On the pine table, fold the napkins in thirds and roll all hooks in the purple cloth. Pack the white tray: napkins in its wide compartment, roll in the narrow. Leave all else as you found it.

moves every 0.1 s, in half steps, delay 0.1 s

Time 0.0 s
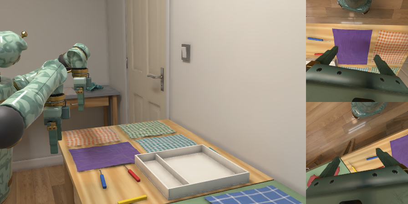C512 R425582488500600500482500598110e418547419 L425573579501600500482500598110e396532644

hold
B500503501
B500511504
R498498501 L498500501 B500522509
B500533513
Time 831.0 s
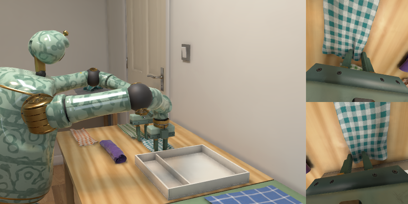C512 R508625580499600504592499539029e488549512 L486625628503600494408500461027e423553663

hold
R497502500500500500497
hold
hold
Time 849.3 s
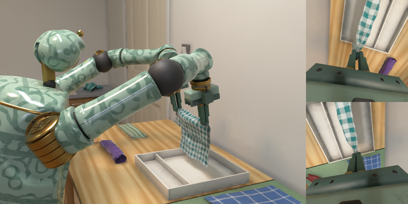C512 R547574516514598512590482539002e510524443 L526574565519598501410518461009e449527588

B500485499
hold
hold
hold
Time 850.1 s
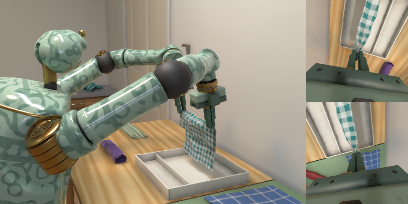C512 R549574511514598512590482539002e511524440 L528573560519598500410518461009e450527584

hold
hold
hold
hold
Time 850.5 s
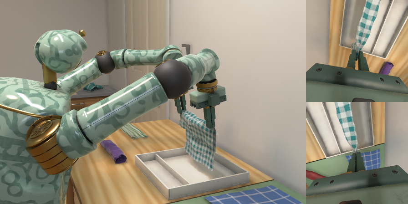C512 R549574511514598512590482539002e511524440 L528573560519598500410518461009e450527584

hold
hold
hold
hold
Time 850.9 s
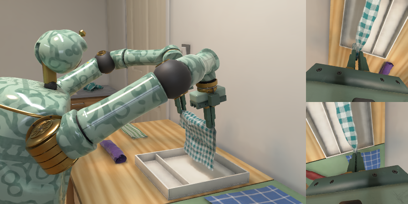C512 R549574511514598512590482539002e511524440 L528573560519598500410518461009e450527584

hold
R484510495502500499500 L484512495
R470524490502500496500 L471524492500500497500
R468528492 L471530492502500496500
R475526494502500496500 L478528494502500496500
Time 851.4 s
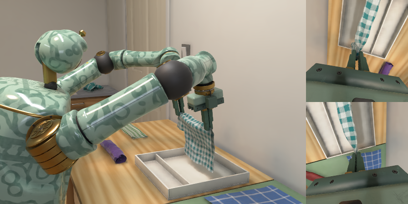C512 R545577510516598512590480539002e512525436 L524577559521598501410519461009e447528589

R482526496502500496500 L483528498502500496500
R488524497502500496500 L489526499502500496500
R493520501502500496500 L492522499502500496500
R496520501502500496500 L497520500502500496500
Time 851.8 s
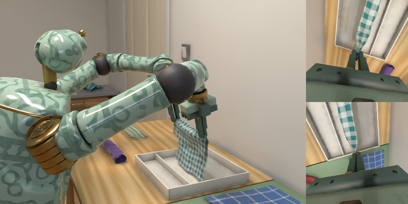C512 R542583510519597513589477539002e513526433 L522583558524597503410523462009e446530592

R504520502504500495500 L504520502501500494500
R514518505504500495500 L512520506502500493500
R523516510502500493500 L521518511504500495500
R528516514504500492500 L528514514504500495500
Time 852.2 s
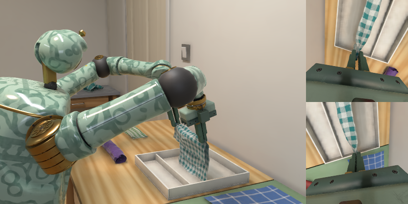C512 R544587511522596515589474538002e514529433 L523587559527596504412527462009e446533593

R528514514504500492500 L530512512502500493500
R527510512502500493500 L529510511502500493500
R527508512502500493500 L527508512502500493500
R530508512504500495500 L528508514502500493500
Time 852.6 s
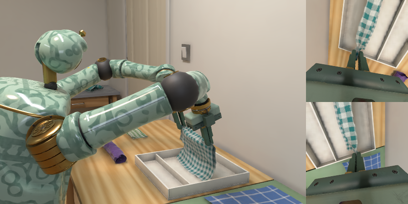C512 R550590513527595517587469537002e515532436 L530590562531595506413531462009e449536591

R531508514504500495500 L530508512504500492500
R528508514502500493500 L530508512
R528510514504500492500 L530510512502500493500
R528510514504500492500 L527510512504500492500
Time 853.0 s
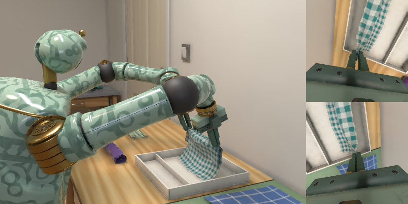C512 R557592516531593519586464537002e516534439 L536592565535593508414535463009e452538590

R527510512504500492500 L527510512504500492500
R527510512504500492500 L527510512504500492500
R527512512 L527512512
R527514512502500496500 L526514510502500496500
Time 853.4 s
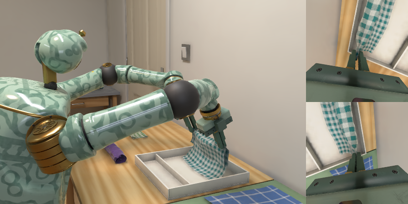C512 R563595519536591521584459536002e517538442 L542595568540591510416541464009e454541588

R526518510 L527518512
R524522512 L527522512
R524526512 L526526510
R524526512 L523526510
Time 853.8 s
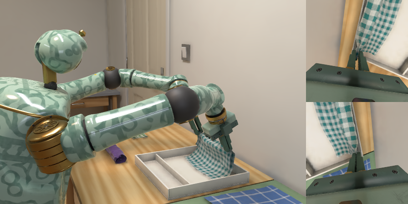C512 R569599522537591522583458536002e517543446 L549600570541591510417542464009e458546585

R517520509 L518520507
R511514504 L511512504
L504506502
R500500500
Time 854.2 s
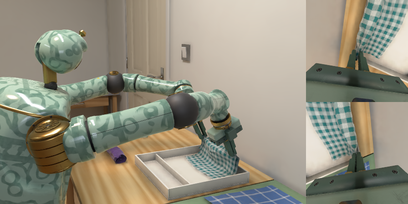C512 R573604523537590522583458536002e517546449 L552604572541591510417542464009e460548583

hold
hold
hold
R508500504500500497500 L507498502500500497500
R515500506502500496500 L515498506502500496500
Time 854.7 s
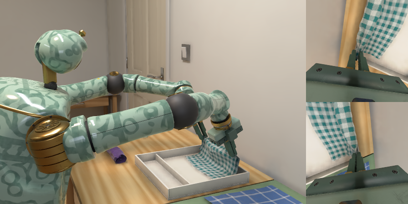C512 R573604523537590522583457536002e517546450 L552604572541590510417542464009e460549583

R516502508502500496500 L516500508502500496500
R515500506502500496500 L512502506502500496500
R509500505 L508502504
R505502504 L506504501
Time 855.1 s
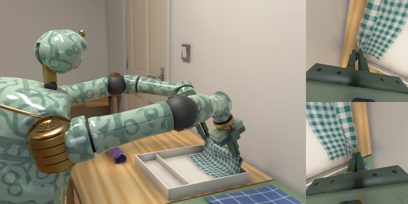C512 R576604525539589523582455535002e517548452 L556604574544589511418545465009e461550582

R503508500 L502506499
R499510498502500499500 L499510498
R496512498 L497512500
R496512498 L497512500
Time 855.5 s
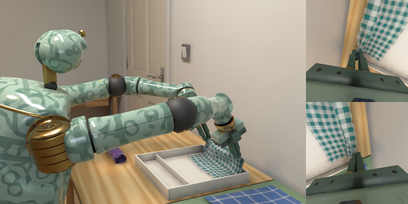C512 R577606525540589523582454535002e517549452 L556606574544589511418545465009e461551581

R493512498 L493510498
R492508496 L489510496
R487506493 L485508494
R481504492 L482506493
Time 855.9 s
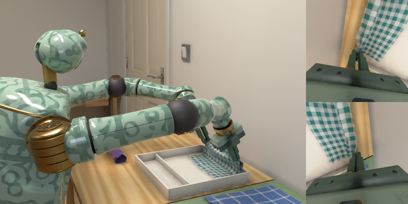C512 R576609524540589523582454535002e517550450 L555609573544589512418545465009e460552583

R481506492 L481506492
R481506492 L481506492
R481510492 L481510492
R480512490 L480512490
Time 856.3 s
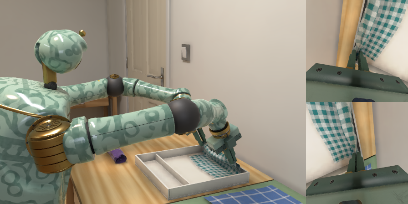C512 R572611523540589523582454535002e518549447 L551611572544589512418545465009e458552586

R478514492 L480514490
R481514492 L481512492
R487512493 L485512494
R489508496 L489508496
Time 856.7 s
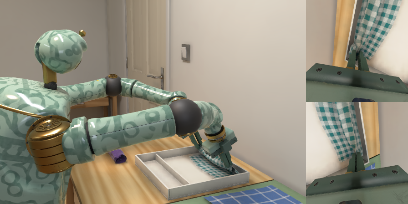C512 R568614521540589523582454535002e519549444 L547614570544589512418545465009e457552588

R493504498 L493504498
hold
R499498498
hold
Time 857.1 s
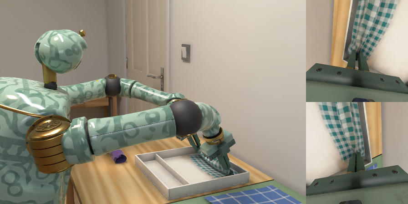C512 R567615521540589523582454535002e519549444 L546615569544589512418545465009e456552589

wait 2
R496500498 L496500498502502499500
R492504496 L495504496
R489506496500500497500 L492506496500500497500
R489506496 L492506496
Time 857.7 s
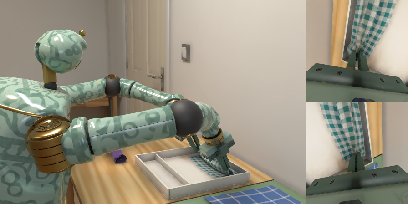C512 R566616520540589523581454535002e519549443 L546616569545589512418546465009e456552589

R492504496 L492504496
R492504496502500499500 L493504498502500499500
R491506495 L493506498
R489506496 L493506498500500497500
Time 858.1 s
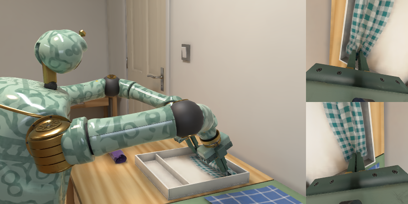C512 R564617519541588524581453535002e519549441 L544617568546588512419547465009e455553590

R490506497 L492506496
R490506497500500497500 L493506498
R492506496 L493508498502500499500
R494506495 L493508498
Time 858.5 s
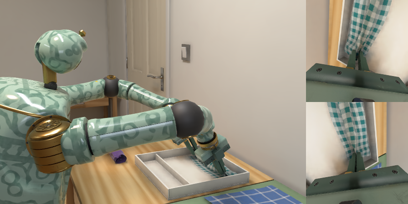C512 R563619519542587524580452534002e519549440 L543619568547587513419548465009e454553591

R492508496502500499500 L492508496
R493508498 L494506495
R493508498 L494508495500500497500
R493508498 L493508498
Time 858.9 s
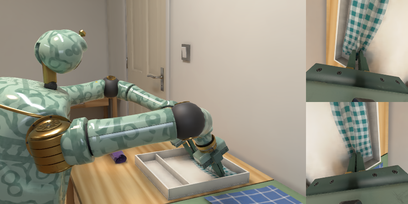C512 R561621518543587524580451534002e520550440 L542621567548587513420549465009e454554592

R493508498500500497500 L493508498
R495506496 L496506498502500499500
R496504498 L496504498
hold
